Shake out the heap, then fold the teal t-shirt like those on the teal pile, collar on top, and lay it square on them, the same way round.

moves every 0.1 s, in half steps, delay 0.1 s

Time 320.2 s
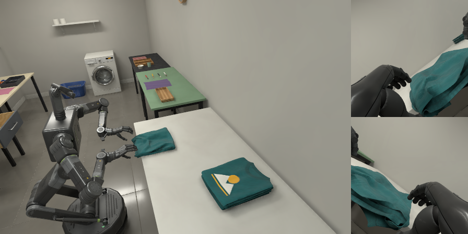C530 R402745550562568539558427536069t515504624i521589625m504589625r487590622l473592608e369725443 L384745603573568506432573494070t515496625i521411626m504411625r487410622l472409609e317701670

hold
L497500499499500498500
hold
hold
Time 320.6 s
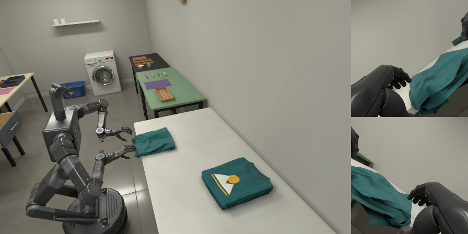C530 R400746550563567540556425536069t515504624i521589625m504589625r487590622l473592608e368727443 L383746602574567506433574495070t515496625i521411626m504411625r487410622l472409609e316703670

hold
hold
hold
R502500499 L502498499
hold
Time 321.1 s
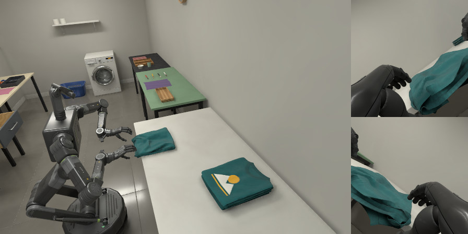C530 R400746550563567540556426536069t515504624i521589625m504589625r487590622l473592608e368727443 L383746602574567505433574495070t515496625i521411626m504411625r487410622l472409609e316703670

hold
hold
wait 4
R499506498502502496500t500498500i500503500m500503500r500503500l500502500 L500506500501500494500t500503500i500497500m500496500r500497500l500497499
R499514498505502490500t500492500i500509500m500509500r500508500l500506498 L498514501501498490500t500509500i500491500m500491500r500491500l500493497
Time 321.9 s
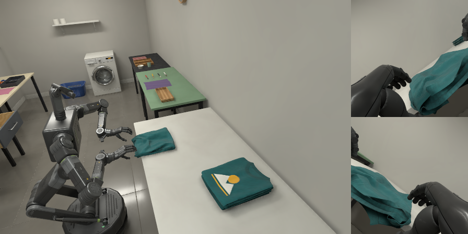C530 R401746550563567540556425536070t515504624i521589625m504589625r487590622l473592608e368727443 L383746602574566505434575495070t515496625i521411626m504411625r487410622l472409609e316703670

R501524497509502485500t500489500i500509500m500512500r500511500l500509496 L498524501501498483500t500512500i500489500m500488500r500489500l500492496e495538489
R503528498513502480500t500491500i500507500 L501528502502498477500l500493497e489552486
R503528498514502477500i500505500 L504530502503498475500
R504526500514504477500 L506526501502496473500
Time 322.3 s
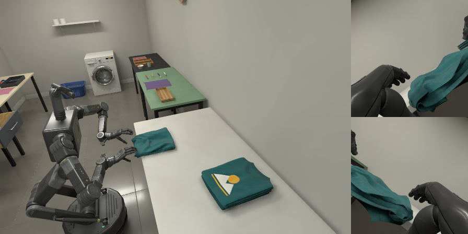C530 R401751549571556543548417529092t515493624i521599626m504601625r487601622l472601604e365730443 L384751603582557507444582495094t515508624i521399626m504399625r487399622l473402606e315709668

R507520500514504477500 L507520500502498473500
R510516501511502481500 L508516502503498475500e501536480
R517510504509500485500 L517510504503498482500e496528486
R522506508506500491500 L522506505501498490500e496518491
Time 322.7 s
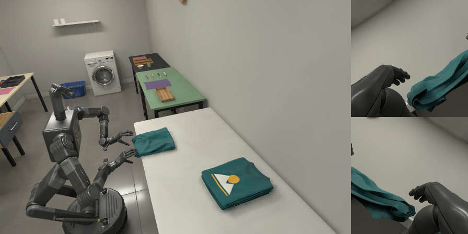C530 R403754550579541546535409521094t515492624i521602626m504601625r487601622l472601604e362735446 L386754603591541509459591496094t515508624i521399626m504398625r487399622l472400605e316718665

R524504511504500495500 L527502504501500494500e503508493
R525502513502500496500 L527502504
R525500513 L527500504501500497500
R525498513501500497500 L527500504500500496500
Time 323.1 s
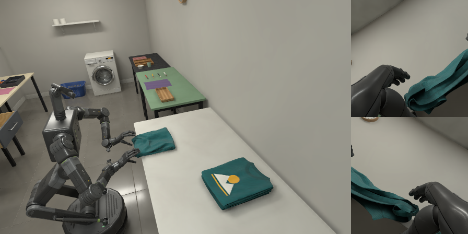C530 R408755552580537547532407519094t515492624i521602626m504601625r487601622l472601604e363736449 L391755604592537510463593496094t515508624i521399626m504399625r487399622l472400605e316720663

R523500514502500496500 L527500504500500496500
R520500513 L524500504501500497500
R516500511e511500514 L521498503501500497500
R512498507502500499500e512498511 L516498502
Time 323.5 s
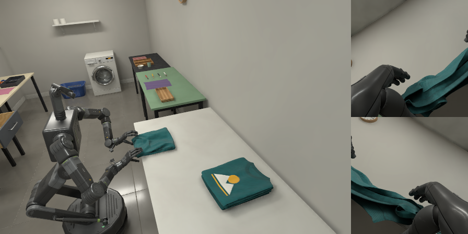C530 R413755555581535547530406518094t515492624i521602626m504601625r487601622l472601604e365737452 L396755605593535510465594496094t515508624i521399626m504399625r487399622l472400605e318721662

R507498503
hold
R500498500
hold
hold
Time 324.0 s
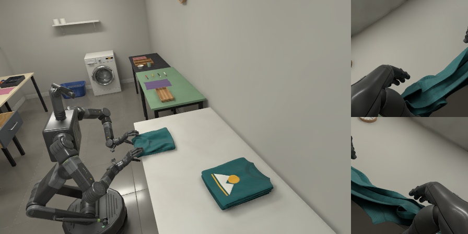C530 R414755555581534548530406517094t515492624i521602626m504601625r487601622l472601604e366737453 L398755605593534510466594496094t515508624i521399626m504398625r487399622l472400605e319721661

R503498501t500504500i500496500m500495500r500496500l500496502 L503498501t500495500i500505500m500505500r500504500l500504502
R506496501 L506496501
Rt500504500i500496500m500495500 Lt500495500m500505500r500504500l500504502
R500496500t500504499i500497499m500495500r500496500l500498501 Lt500496500i500504500m500505500r500504500l500504502
R497496499t500504500i500496500m500495500l500498501 L497496499t500495500i500504500m500505500r500504500l500504502
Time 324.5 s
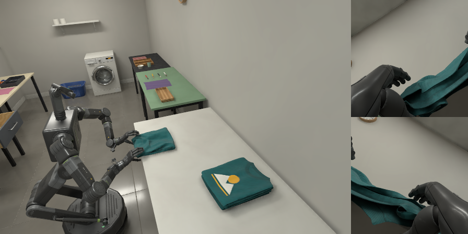C530 R415755556581534548530406517085t515497625i521597626m504596625r487598622l472598606e367737453 L399755605593534510466594496084t515503624i521404626m504403625r487402622l472404607e319721661

Rt500504500i500496500m500495500r500496500l500498501 Lt500495500i500504500m500505500r500504500l500504502
R497496499t500506500i500495500m500495500r500496500l500496502 L497496499t500496500i500504500m500505500r500504500l500505502
R496496498m500495500r500496500l500496502 L497496499t500496500i500504500m500505500r500505500l500505501
Rt500505500i500496500m500495500r500496500l500496502 L497496499t500496500i500504500m500505500l500505501
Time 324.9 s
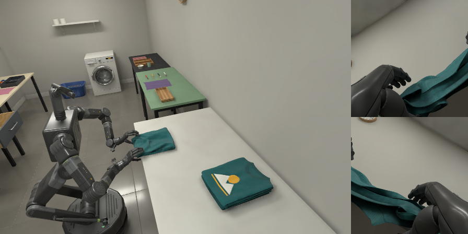C530 R415755556581534548530406517074t515502624i521592626m504590625r487593622l472595607e367737453 L399755605593534510466594496073t515497624i521409626m504409625r487407622l472409609e319720661

R496496498t500505500i500495500m500495500r500496500l500496501 L497496499t500496500i500504500m500505500r500505500l500504500
R497496499t500505500i500495500m500495500r500496500l500495501 L497496499t500496500i500504500m500505500r500505500l500504500
R497496499t500504500i500495500m500495500r500496500l500494500 L497496499t500496500i500504500m500505500r500505500l500504500
Rt500504500i500495500m500495500r500496500l500494500 L497496499t500496500i500504500m500505500r500505500l500504500
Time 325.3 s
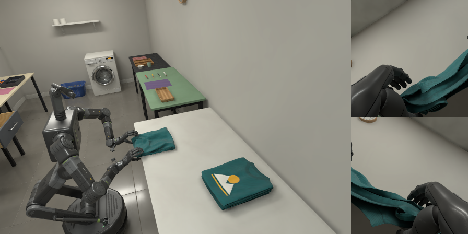C530 R414754555581534548530406517061t515508624i521586625m504584625r487588622l472589609e367737453 L398754605593534510466594496063t515493624i521414626m504416625r487413622l472416610e319720661

R497496499t500504500i500495500m500495500r500496500l500495500 L497496499t500496500i500504500m500505500r500505500l500504500
Rt500504500i500495500m500495500r500495500l500494500 L496496498t500496500i500505500m500505500r500505500l500503500
R496496498t500504500i500495500m500495500r500495500l500494500 Lt500496500i500505500m500505500r500505500l500504500
Rt500504500i500495500m500495500r500495500l500495500 L496496498t500496500i500505500m500505500r500505500l500504500
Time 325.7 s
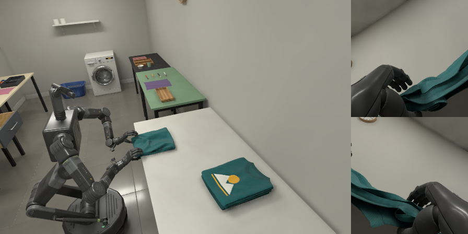C530 R414754555581534548530406517051t515513624i521580625m504578625r487583622l472581609e367736453 L398754605593534510466594496053t515489624i521419626m504422625r487419622l472421610e319720662

R497496499t500504500i500495500m500495500r500495500l500494500 Lt500496500i500505500m500505500r500505500
R497496499t500504500i500495500m500495500r500495500l500494500 L497496499t500496500i500506500m500505500r500505500l500504500
R497496499t500504500i500495500m500495500r500494500l500495500 L497496499t500495500i500506500m500505500r500505500l500504500
R497496499t500504500i500495500m500495500r500494500l500495500 Lt500495500i500506500m500505500r500505500l500504500
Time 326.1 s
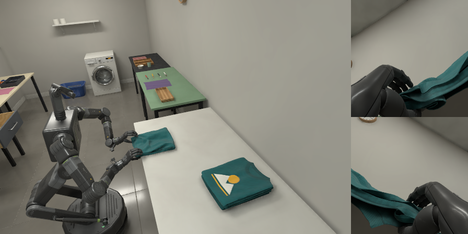C530 R414754555581534548530406517040t515517624i521574625m504572625r487577622l472574609e366736453 L397753605593534510466594496042t515484624i521426626m504428625r487426622l472425610e318720662

R497496499t500504500i500495500m500495500r500494500l500495500 L497496499t500495500i500506500m500505500r500506500l500505500
Rt500504500i500495500m500495500r500494500l500495500 L497496499t500495500i500506500m500505500r500506500l500505500
R496496498t500505500i500495500m500495500r500494500l500495500 L497496499t500495500i500506500m500505500r500506500l500505500
Rt500505500i500495500m500495500r500494500l500495500 L496496498t500495500i500506500m500505500r500506500l500506500
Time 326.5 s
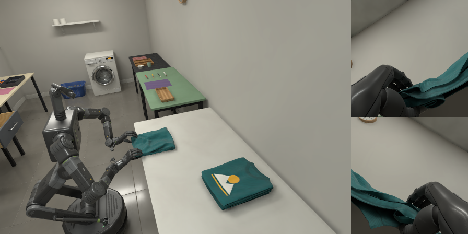C530 R414753555581534548530406517030t515522624i521568625m504566625r487569622l472568609e366736452 L397753605593534510466594496030t515479625i521433626m504434625r487433622l472431610e318720662

Rt500505500i500494500m500495500r500494500l500495500 Lt500495500i500506500m500505500r500506500l500506500
R497496499t500505500i500494500m500495500r500494500l500495500 L497496499t500494500i500506500m500505500r500506500l501506500
Rt500505500i500494500m500495500r500494499l500495500 L497496499t500494500i500506500m500505500r500506500l501506500
R497496499t500505500i500494500m500495500r500494499l501495500 Lt500494500i500507500m500506500r500506500l500506500e506496498
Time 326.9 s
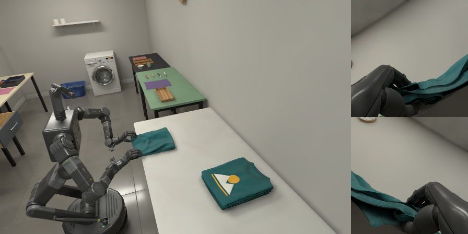C530 R413753555581534548530406517018t515527625i521562626m504560625r487562622l472561609e366736452 L397753605593534510466594496018t515473625i521440626m504440626r487440622l472438610e318720662

Rt499505500i500494500m500494500r500494500l501495500 L498496497t500494500i500507500m500506500r500506500l500506500
R496496498t499506500i500493500m500494500r500495500l500495500 L498496497t500493500i500508499m500506500r500506500l500506500
Rt500506499i500493499m500494499r500495500l500495500 L497496499t500493499i500508498m500507499r500506500l500506500
Rt500507499i500491498m500493499r500494500l500495500 L497496499t500491499m500507499r500506499l500506499
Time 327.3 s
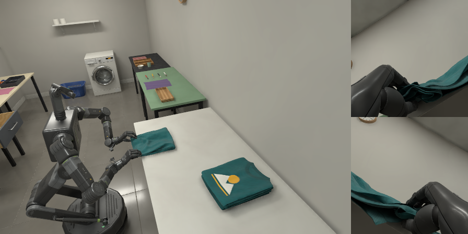C530 R413752555581534548530406517008t515532625i521556627m504555626r487555622l472555609e366736452 L396752604593534510466594496007t515468625i521446627m504445626r487447622l472445610e319719662

R497498499t500504499i500494498m500497498r500494500l500495500 L497496499t501490497i499507498m501504498
Rt501516495i499489496m501494497r500495500 Lt502477492i498513495m501507496
Rt503528489i498484493m501491495 Lt504466486i497519491m501510494
Rt504536484i497479491m501489494 Lt504464484i497521490m501511494
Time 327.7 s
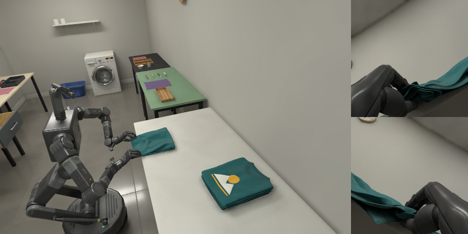C530 R413752554581534548529406517006t515532625i522553626m503553626r487549622l472549609e366736452 L396752604593534510466594496004t515467625i521448626m504448626r487452622l472451609e319719662

Li497521490
Lt504465484
hold
Rm503488495
hold
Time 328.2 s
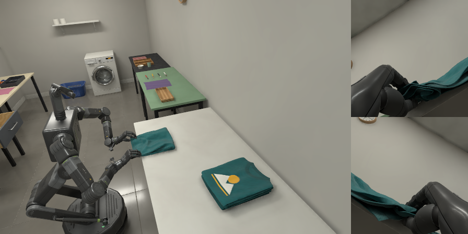C530 R412752555581534548529406517004t515534625i522553627m502553626r487549623l472549609e366736452 L396752604593534510466594496003t515465625i522448626m505447626r487451622l472451609e319719662

Rt504534485m502488494
hold
Rm500487493
Ri497478490
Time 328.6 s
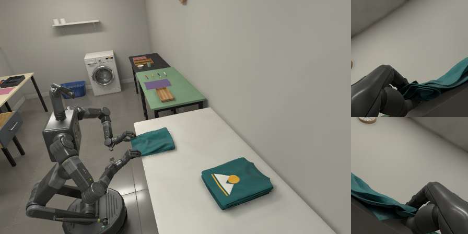C530 R412752554581534548529406517004t515534625i522553627m504553627r487548622l472549609e366736452 L396752604593534510466594496003t515465625i522448626m505447626r487451622l472451609e319719662

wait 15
R503488501498502504500 L501488502500500504500
R506476501494502509500 L504476502498500508500
R508460502491500513500 L509460503497500514500
R513450501489500516500 L512452504497500518500
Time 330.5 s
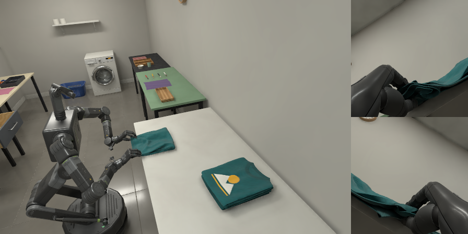C530 R413750555580537546532407518003t515534625i522553626m504553627r487548622l472549609e366735451 L397750604592537510463593496003t515465625i522448626m505447626r487452622l472451609e318718663

R514442503490500518500 L513444506498500523500e498450523
R512444504489500519500 L512444504498500523500e501448521
R512444504489500519500 L512442504498500523500e502448518
R512444504489500519500 L512446504497500521500e499452517
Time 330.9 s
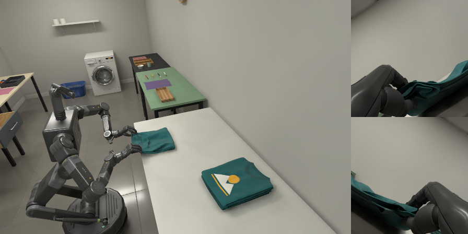C530 R416741555575550543543413525003t515534625i522553626m504553627r487548622l472549609e370730449 L399740605586550509450587494003t515465625i522448626m505448626r487452622l472451609e318709668

R512444504490500518500 L512444504499500520500e500452514
R512444504490500518500 L510444505499500520500e500450512
R509446503490500518500 L509444503499500520500e502448511
R511444502490500518500 L509444503497500521500e504446507
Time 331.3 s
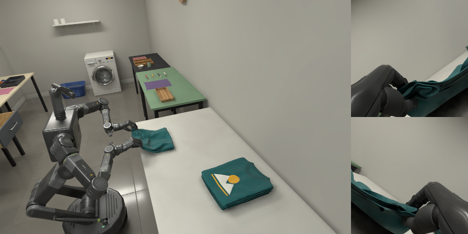C530 R418731556568562539554422531003t515534625i522553626m504553627r487548622l472549609e376723450 L402730606578562508438578493003t515466625i522448626m505448626r487452622l472451609e318699671

R509444503490500518500 L511446502497500521500
R509442503489500519500 L511444502497500521500
R509446503487500518500e535448518 L509446503499500520500
R509446503489500516500e534446516 L509444503499500520500
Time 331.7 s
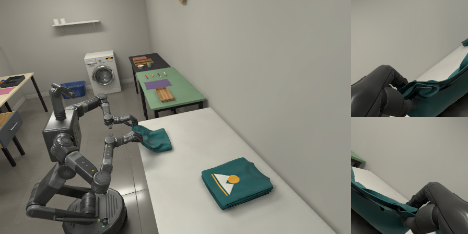C530 R420720557559573535563431536003t515534625i522552626m504553627r487548622l472549609e383715453 L404720607568573507428569492003t515466625i522448626m505448626r487452622l472451609e318689672

R509446503490500518500 L509444503499500520500
R508448505490500518500 L508448502499500520500
R507454503493500514500 L506454501499500517500
R503466501494500509500 L503466501499500513500
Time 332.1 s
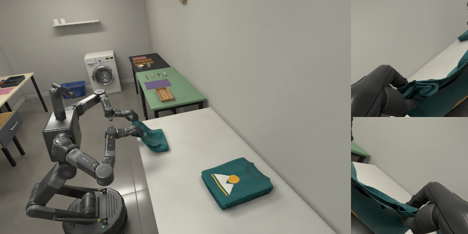C530 R422710557550582529571442541003t515534625i522552626m504553627r487548622l472549609e390705456 L406710608558582506419558491003t515466625i522448626m505448626r487452622l472451609e319678672

R500482500496500505500 L500480500
Le502488496
hold
R499496498
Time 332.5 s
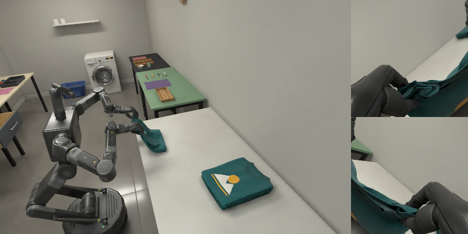C530 R422706558546585526573447543003t515534625i522552626m504553627r487548622l472549609e392701458 L406706608553585506416553491003t515466625i522448626m505448626r487452622l472451609e319674671

R499496498
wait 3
L497498499
R496498498
hold
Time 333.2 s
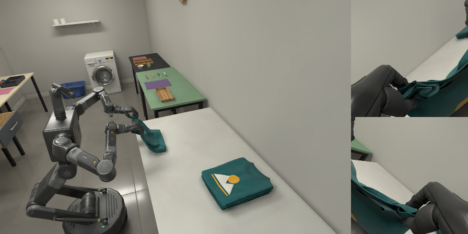C530 R423706558546585526573447543003t515534625i522552626m504553627r487548622l472549609e392701458 L406706608553585506416553491003t515466625i522448626m505448626r487452622l472451609e319674671

hold
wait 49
R500488500499500503500 L497488499499500503500
R500476500497500507500 L498476501500500507500
R500460500495500508500 L500460500499500510500
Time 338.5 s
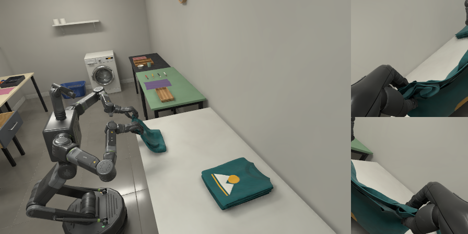C530 R423705558545585526574448543003t515534625i522552626m504553627r487548622l472549609e392701458 L406705608552585506415552491003t515466625i522448626m505448626r487452622l472451609e319673671

R499454498492500510500 L500452500499500513500
R500448500493500512500 L500448500499500513500
R500448500493500512500e514454517 L500448500499500513500
R500448500493500512500 L500448500499500513500
